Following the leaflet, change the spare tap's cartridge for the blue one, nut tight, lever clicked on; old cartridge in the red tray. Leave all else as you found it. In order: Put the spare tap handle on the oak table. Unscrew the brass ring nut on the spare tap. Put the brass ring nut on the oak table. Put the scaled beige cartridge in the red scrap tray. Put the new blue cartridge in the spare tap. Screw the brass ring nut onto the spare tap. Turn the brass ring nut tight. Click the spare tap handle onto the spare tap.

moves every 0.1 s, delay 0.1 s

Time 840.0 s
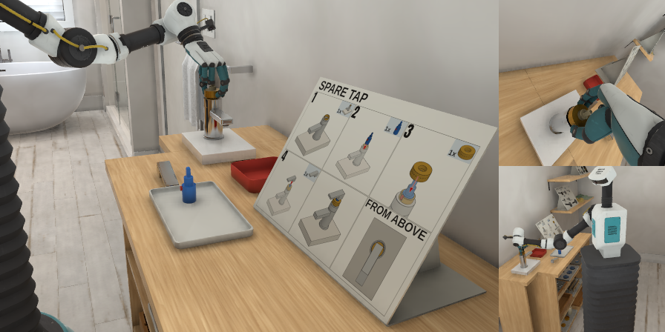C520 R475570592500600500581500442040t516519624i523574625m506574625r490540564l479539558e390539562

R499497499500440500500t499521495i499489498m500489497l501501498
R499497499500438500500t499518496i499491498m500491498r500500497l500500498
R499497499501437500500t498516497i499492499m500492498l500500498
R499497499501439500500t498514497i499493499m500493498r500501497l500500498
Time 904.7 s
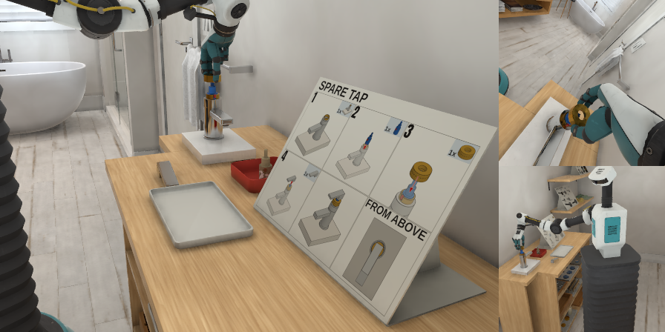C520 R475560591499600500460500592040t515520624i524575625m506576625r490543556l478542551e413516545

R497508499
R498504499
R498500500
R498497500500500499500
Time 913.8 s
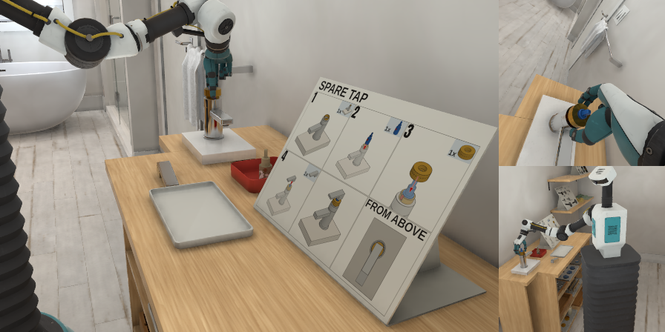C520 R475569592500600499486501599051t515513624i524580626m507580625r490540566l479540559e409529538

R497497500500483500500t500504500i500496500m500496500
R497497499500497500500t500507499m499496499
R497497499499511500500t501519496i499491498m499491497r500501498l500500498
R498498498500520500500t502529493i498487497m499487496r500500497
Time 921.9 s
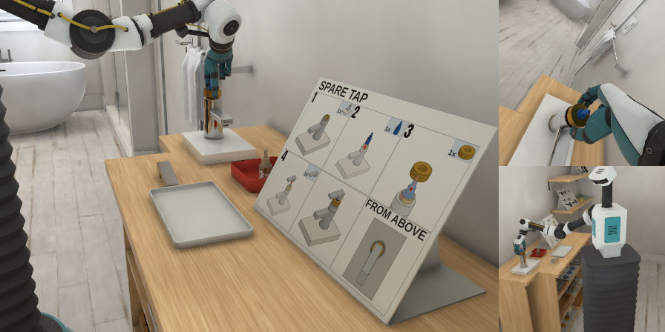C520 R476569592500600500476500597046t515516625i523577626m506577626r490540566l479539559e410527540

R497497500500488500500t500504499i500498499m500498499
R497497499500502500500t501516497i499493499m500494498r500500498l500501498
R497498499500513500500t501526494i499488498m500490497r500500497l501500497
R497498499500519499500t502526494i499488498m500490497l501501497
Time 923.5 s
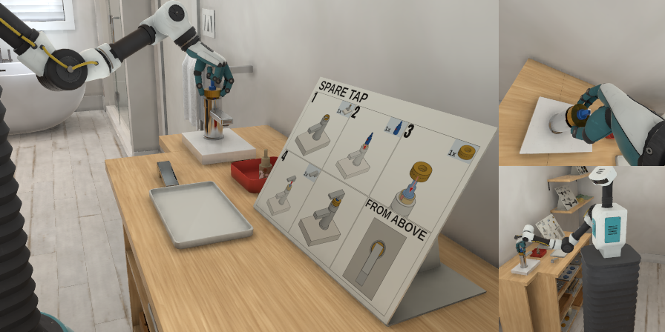C520 R475569592500600501600500493042t515518624i524575625m506574625r490542556l478542551e388548548

R499497502499549500500t500501500i500499500m500499500r501500500
R499497502499529500500t500498500i500502500m500502500
R499497501499501500500t501496500i500504500m500504500r500499500
R498498500499475500500t501495500i500506500m500506500r500499502l500499501
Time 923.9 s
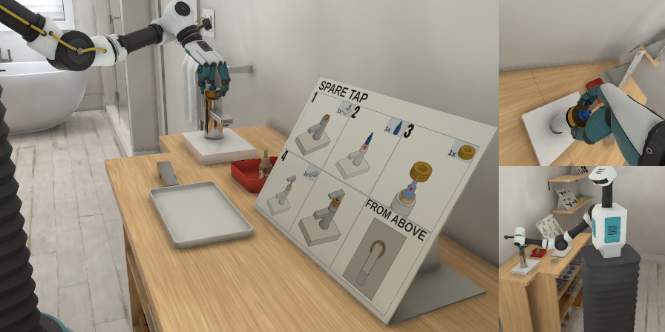C520 R475569592500600501581501441044t514516624i524576625m506576625r491542556l478542551e390539562

R498499499499453500500i500504500m500505500r500498503l501498503
R498498498500441500500t500499500m500502500r500499506l501498505
R499498499500436500500r500500504l500500504
R499497500501436499500r500500503l500499502
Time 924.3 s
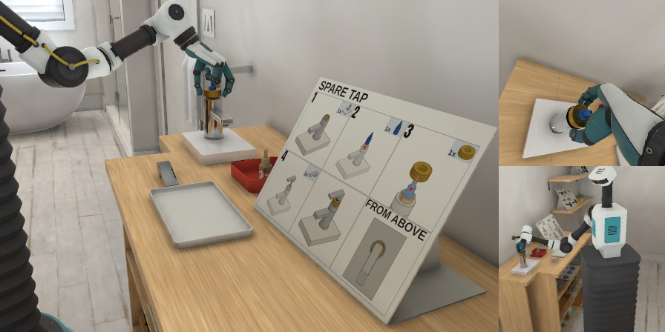C520 R475570592499600500600501491054t515512624i524581625m506581625r491540560l479540554e388547551

R499498501501437500500r500500502l500500502
R499497500501439500500
R499497500501442500500r499500502l500500502
R499497500501445500500r499500502l500500502
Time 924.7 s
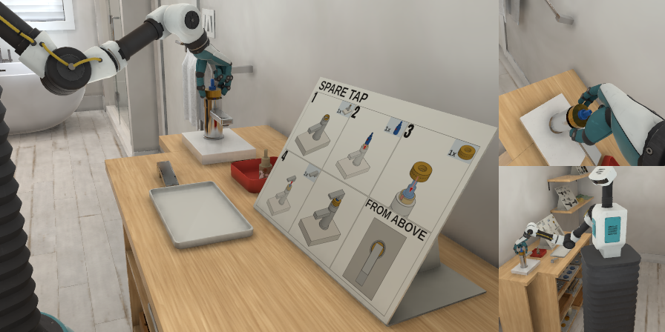C520 R475570592500600499571501570053t515513624i524581625m506581625r491540564l479540557e396547534

R498497500501450501500
R499496500501455501500r500500501
R499497500501459501500t500501500i500499500m500499500
R499498500501465500500t500505500i500495500m500495500
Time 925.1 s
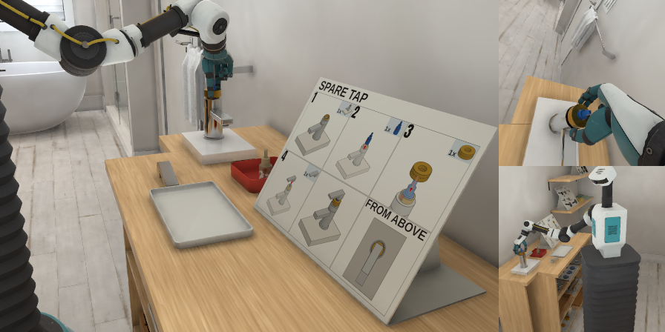C520 R475570592500600499508501600053t515513624i524581625m506581625r490540566l478539559e406535534

R498498500500473500500
R498497500500479500500t500505500i500495500m500495500
R497497500500485500500t500504500i500496500m500496500
R497497499500498499500t500507499m500497499
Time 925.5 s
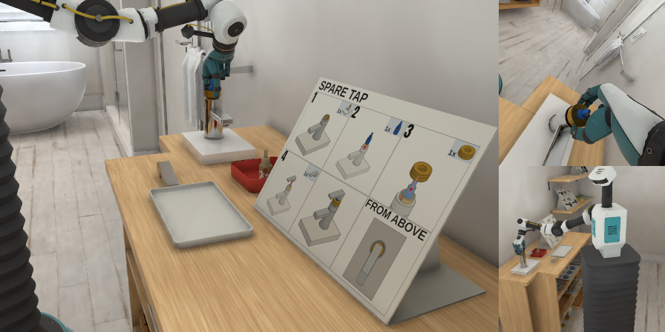C520 R476570593499600500465500594044t515517625i524576625m506575625r490540566l478539559e412521545

R497497499500511499500t501520496i499491498m500492497r500500498l501500498
R497498498500519500500t502529492i499487497m500489496r500500497
R498498499500526500500t503525494i499488498m500490497r500500497l501500497
R497497500500534500500t504523495i499487498m500489497r500500497
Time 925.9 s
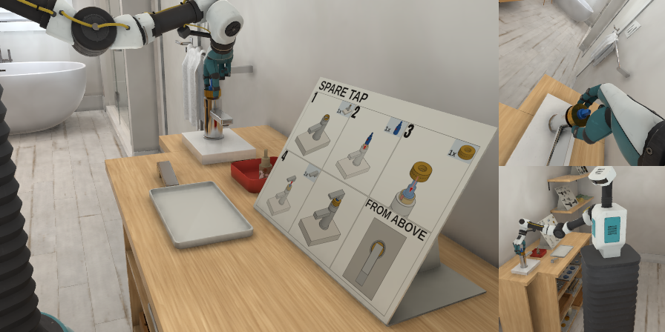C520 R476570592500600500476500597040t513519624i524575625m506574625r490540564l479540558e410525541

R497497500500539500500t504520496i498488498m500490498r500500497l501500498
R497498500500544500500t504515498i499492499m500493499r500500497l500500498
R497498501500548500500t505514498r500500497l500500498
R497498501500553500500t504512498i499493499m500494499r500501497l500500498
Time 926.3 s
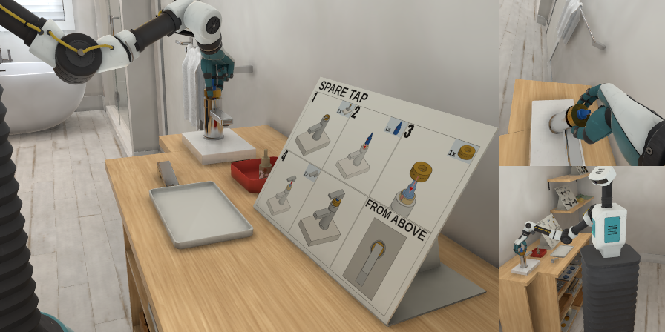C520 R475570592500600500535500594041t513519624i524575625m506574625r490540560l479540555e403539532

R497498501500557500500t504510498i499494499m500495499l500501498
R498498501499561500500t504509499i499495499m500496499r500501498l500501498
R498498501499563500500t504508499r500501499
R498498502499563500500t504510499i499494499m499495499r500501499l500501499
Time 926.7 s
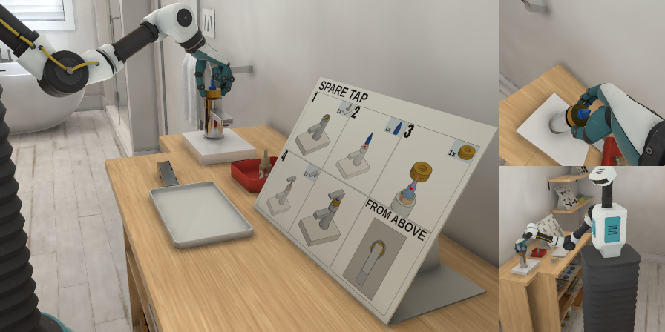C520 R475570592499600501592500540042t514518624i524575625m506574625r490541557l478541552e392549537

R498498502499565500500t504512498i499493499
R498498502498562500500t503509499i499495499m500496499
R498498502498550500500t501503500i500499500m501499500
R498497502499534500500t500499500i500502500m501502500l500499500
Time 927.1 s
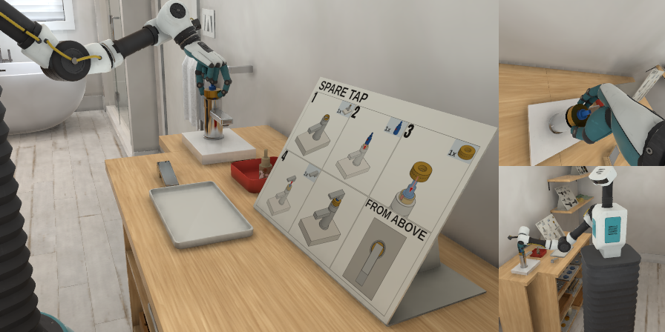C520 R475570592499600501594501465041t515518625i523575625m506573625r490542557l478541551e388544556

R499497501499507500500t500497500i500504500m500504500
R498498500499480500500t501495500i500506500m500506500r500499501l500499501
R498499499499457500500i500504500m500505500r500498503
R498498499500444500500m500503500r500499506l501499505
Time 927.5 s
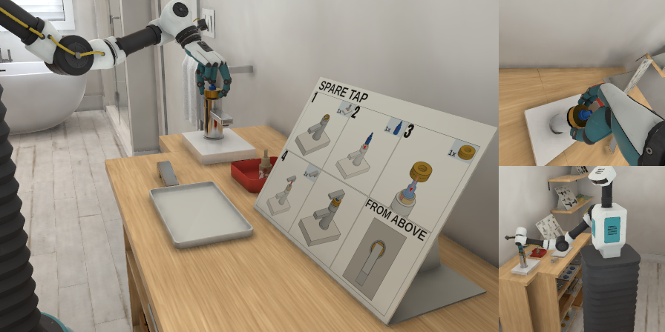C520 R475570593500600500591500458051t515514625i523580625m506579625r490541557l478540552e389541560

R499498499500437500500t500499500r500500504l501499504
R499498499500435500500t500501500r500499503
R499498500501436500500t500501500r500500502l500500502
R499497501501438500500r500500502
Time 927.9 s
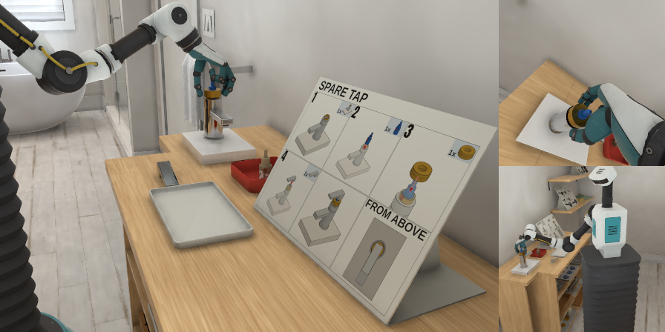C520 R475570592500600499591501541054t515512625i523581625m506581625r490539563l479539556e390549542

R499497501501442500500r500500502l500500502
R499497500501445500500r500500502
R498497500501448501500l500500502
R499497500501454501500
